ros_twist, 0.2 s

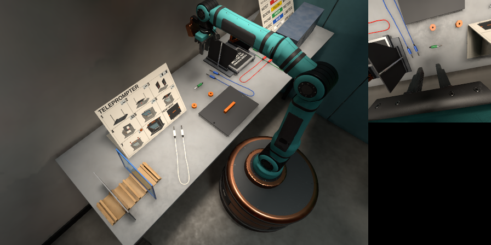R 647 -142 250, 0 -1 -100, 19 98 -1, 32. Base. Camera 216 742 1058, 29 -46 -84, -85 -53 0

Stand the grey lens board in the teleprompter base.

twist: {linear: {x: -0.018, y: 0.238, z: -0.003}, angular: {x: 0.00, y: 0.00, z: 0.00}}
gripper: {position: 0.032}
cmd_vel: {linear: {x: 0.000, y: 0.000}, angular: {z: 0.00}}
